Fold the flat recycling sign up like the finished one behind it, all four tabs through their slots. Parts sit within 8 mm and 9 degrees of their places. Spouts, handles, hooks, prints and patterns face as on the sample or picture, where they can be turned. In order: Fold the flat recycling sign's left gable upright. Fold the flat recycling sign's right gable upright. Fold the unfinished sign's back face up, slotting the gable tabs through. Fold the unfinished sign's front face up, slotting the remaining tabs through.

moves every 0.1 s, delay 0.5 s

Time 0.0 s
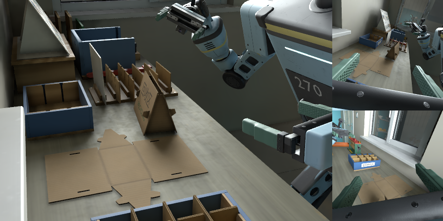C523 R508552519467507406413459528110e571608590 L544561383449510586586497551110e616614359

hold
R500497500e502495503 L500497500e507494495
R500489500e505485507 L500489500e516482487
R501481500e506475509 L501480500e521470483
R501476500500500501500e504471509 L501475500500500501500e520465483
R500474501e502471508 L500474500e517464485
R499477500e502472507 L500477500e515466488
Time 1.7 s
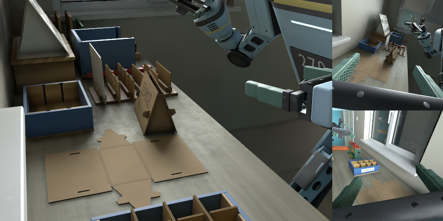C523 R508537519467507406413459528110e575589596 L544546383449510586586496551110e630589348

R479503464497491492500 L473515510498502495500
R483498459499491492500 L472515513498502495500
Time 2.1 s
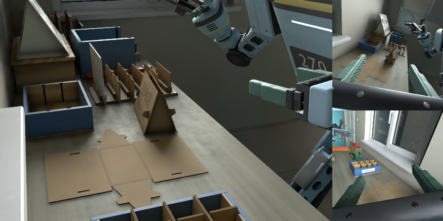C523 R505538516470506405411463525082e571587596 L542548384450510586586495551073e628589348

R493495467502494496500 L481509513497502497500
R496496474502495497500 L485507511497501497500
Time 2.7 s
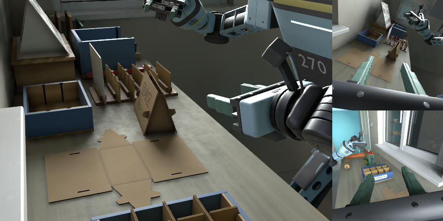C523 R496537491490509401403476508056e547564599 L525556392456520588588489547056e614588350

R498496462505494497500e463510458 L481510519495502495500
R499496456507493497500 L479512523493503495500
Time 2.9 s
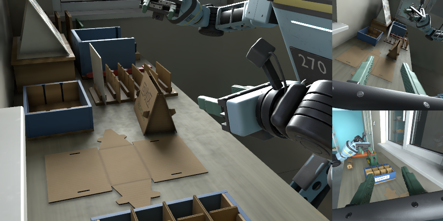C523 R495537486493511401403478504056e542560597 L522558395457523588588488546056e610587350

R501498451510492497500 L477513526492504495500
R501502450512491498500 L477515527491504495500
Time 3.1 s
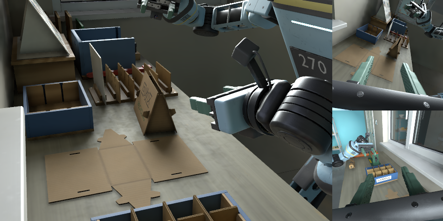C523 R495536480497513401402480501056e536563591 L519559398459526588589487545056e606586352

R501507453513491498500 L479516526489504495500
R500514459515492499500 L481517525488504495500
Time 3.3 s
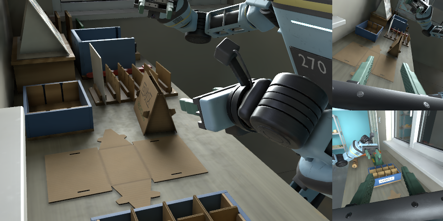C523 R494535472502517401402482495056e527566582 L515562402462530587589485544056e602585353

R498522467517493500500 L482518523488504495500
R495529478517494501500 L484518520488504495500
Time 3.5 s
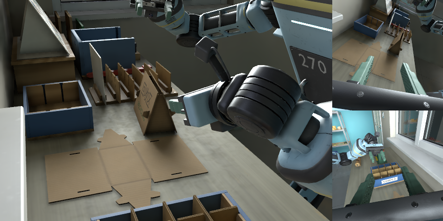C523 R494534461508523403402485488056e519565571 L510565408466537587590485542056e595582355

R491536489517495502500 L486519517487504496500
R488542500517497503500 L488519513487503496500
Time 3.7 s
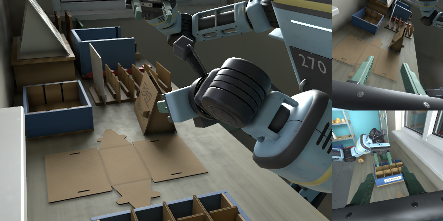C523 R494536451515532407403489480056e512562560 L505568413470545584590484540056e589580358

R485545509517498503500 L489519510487503497500
R483547516516498503500 L490520507486503497500
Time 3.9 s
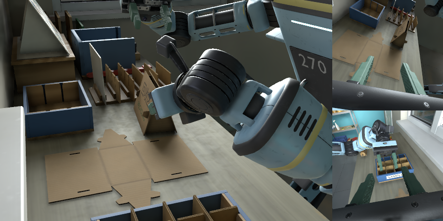C523 R494540443520544413404492473056e508559550 L501572418475553581591484538056e583577361

R482546521514499503500 L491521503486503497500
R481545525512500503500 L492521500486502498500
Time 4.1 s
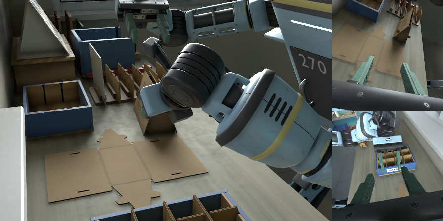C523 R492548440523555420405495469056e506557545 L498576422480561576592485537056e578574364

R481543527511500503500 L493521497487502498500
R481542528511501504500 L493522495487502498500
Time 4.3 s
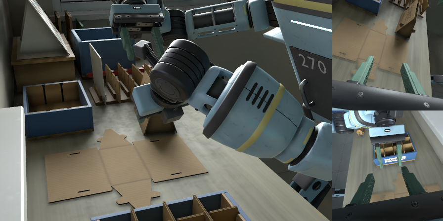C523 R489558442523565428406497467056e506557543 L496581424483569570592486536056e574571367

R482540528510501503500 L493522492486502499500
R481540530509501503500 L494522489486502499500
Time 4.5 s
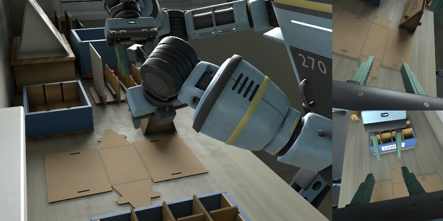C523 R485568447522573436406498465056e506558544 L494585425486576563593488535056e571568370

R481538530508501503500 L495521486486501499500
R483536529508501503500 L495521485487501500500
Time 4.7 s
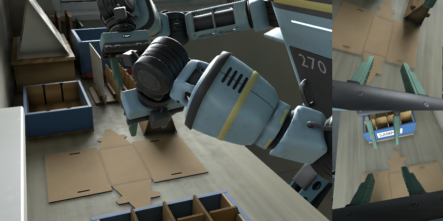C523 R481578453521579442406499465056e507560546 L492590425489583555593490534056e569566372

R485531527507501502500 L496519485488501500500
R487526523506501502500 L496516485490501500500
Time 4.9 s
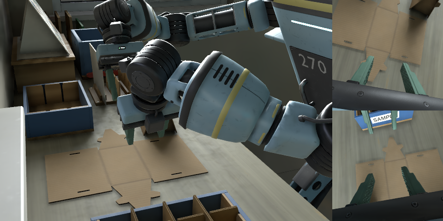C523 R477587459519584448406500466056e508561549 L491595423490588547594493534056e567565374

R490519517504501502500 L497511489493500500500
R495509508 L499505494497500500500
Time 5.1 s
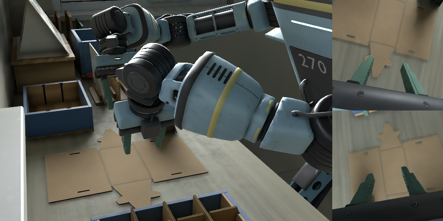C523 R473595466516587454406500466056e509563551 L490599420491592537594495533056e566563375

L500501499
hold
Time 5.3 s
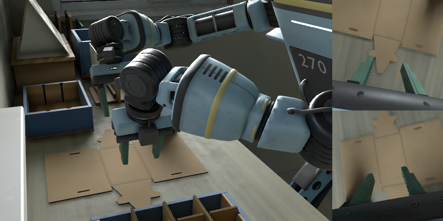C523 R470602472515590458406500467056e510564553 L489604417492595529594498533056e565563376

hold
R500500500
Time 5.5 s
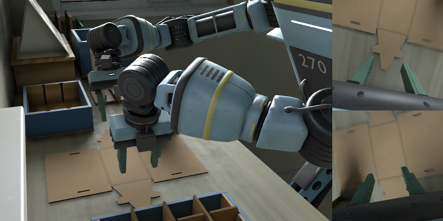C523 R467606476513591461405500468056e511565554 L488606414492597524595500533056e565562376

R500501500 L501501500499500500500
R501505496 L502508498496500499500
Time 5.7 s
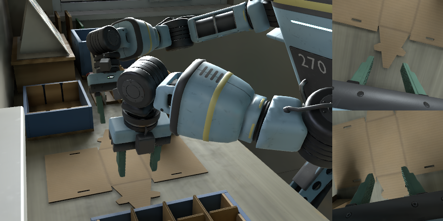C523 R467607476513591461405500468056e511565554 L488607414492597523595500532056e565562376

R502511492 L503518497493500497500
R503516490501501500500 L503526497491500496500e497507511
R502517491 L503530496491500497500e498510511
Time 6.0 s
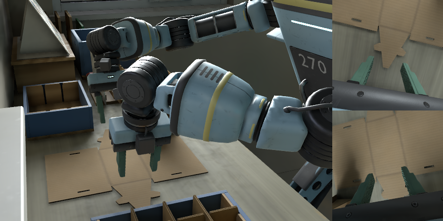C523 R467607476513591461405500468056e511565554 L488607414492597523595500532056e565562376

R503519490 L503532496491500497500e498510511
R502521491 L502530496491500497500
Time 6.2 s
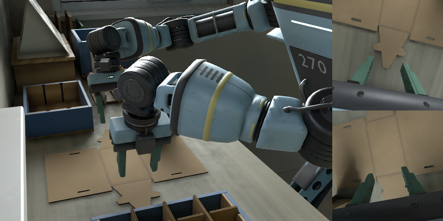C523 R467608476513591461405500468056e511565554 L488608413492598520595501532056e565563376

R502521493 L502525497490500497500
R501519495 L501516498491500497494
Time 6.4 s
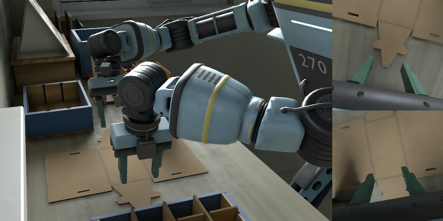C523 R468611473513592462405500468056e511567552 L489613413495599514595500532056e564564379

R501517497501501500500 L501509498494500498500
R501513497 L500504499498500499481
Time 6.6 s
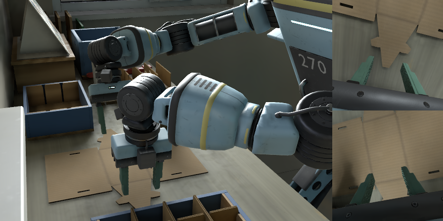C523 R468615471513592462405500468056e511568551 L490620412497600508595500532056e564566381

R501511498
R500511499 L499502499
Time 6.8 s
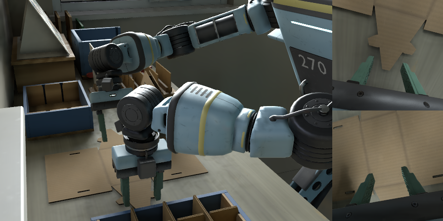C523 R469620470513592462405500468056e512571549 L490626411500600500595500532056e563567384

R499507500
L500502500500500501492
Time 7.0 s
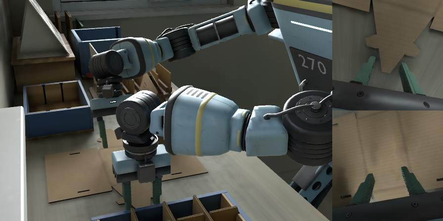C523 R469623469513592463405500469056e512572548 L490628411501600496595500532050e562567386

hold
hold
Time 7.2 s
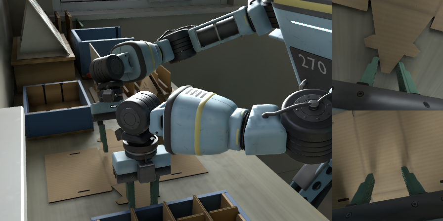C523 R469626469512592463405500469056e512573547 L491628411502600495595500532036e562567387

L499493501
L498483502
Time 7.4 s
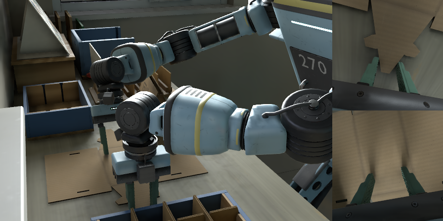C523 R469626469512592462405500469055e512573547 L491628411502600495595500532036e562567387

L497474506502500501500
L496471510505500501504
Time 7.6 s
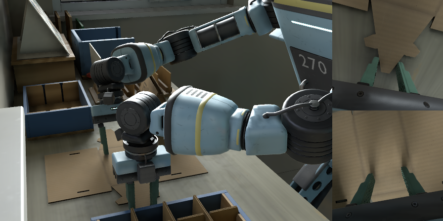C523 R469626469512592462405500469055e512573547 L491628411501600495595500532036e562567386

R500506500 L494470516507500502500
L493473520507500502500
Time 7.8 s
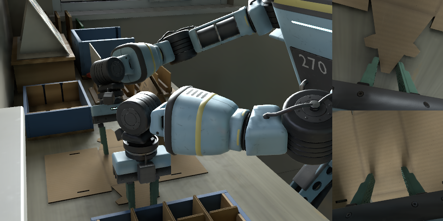C523 R469626469512592462405500469055e512573547 L491627411501600495595500532036e562567386

L493479520507500502500
L494486517506500502521
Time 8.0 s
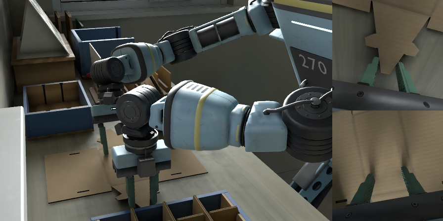C523 R469626469512592462405500469055e512573547 L490622411501600496595501532036e561565385

L496494509503500501500
L499501499500500500500
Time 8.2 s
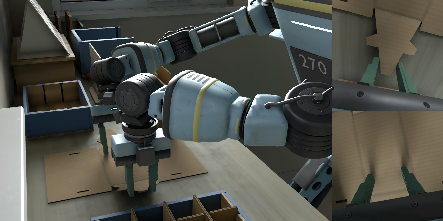C523 R469626469512592462405500469055e512573547 L489616414500600500595500533035e561562385

L503511489497500499500
L505519483495500498500
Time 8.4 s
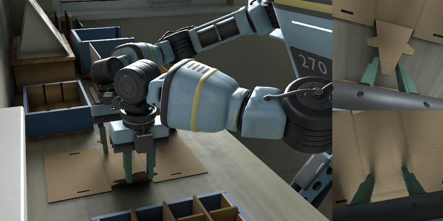C523 R469626469512592462405500469055e512573547 L488611418498600504595500533035e560561386

L504527485494500498500
L502532490495500498500
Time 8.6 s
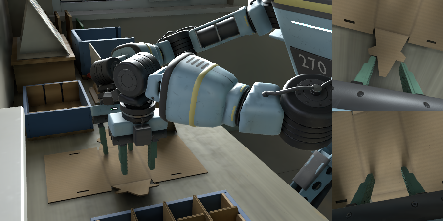C523 R469626469512592462405500469055e512573547 L487609420497600507595500533056e559560386

L500529497497500498500
L498521502498500499500
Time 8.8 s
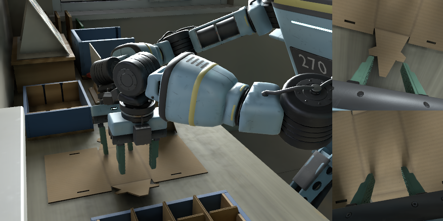C523 R469626469512592462405500469055e512573547 L488611418498600505595501533056e560561385

L498512503498500500500
hold
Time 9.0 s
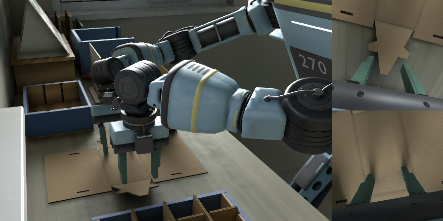C523 R469626469512592462405500469055e512573547 L489616415499600501595501532056e561563385

hold
hold
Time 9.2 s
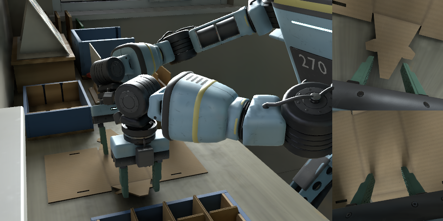C523 R469626469512592462405500469055e512573547 L489623414501600498595500533056e561565387

hold
hold
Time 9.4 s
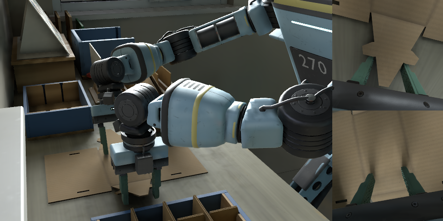C523 R469626469512592462405500469055e512573547 L489626415501600497595500532056e560566389

L498501500
hold
hold
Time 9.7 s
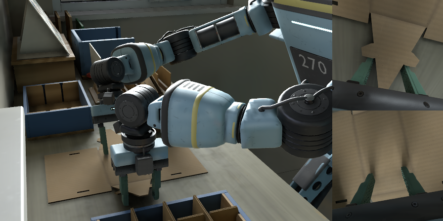C523 R469626468512592462405500469055e512573547 L489626415501600496595501532056e560566389

hold
L497493506
L495485512
L494480515
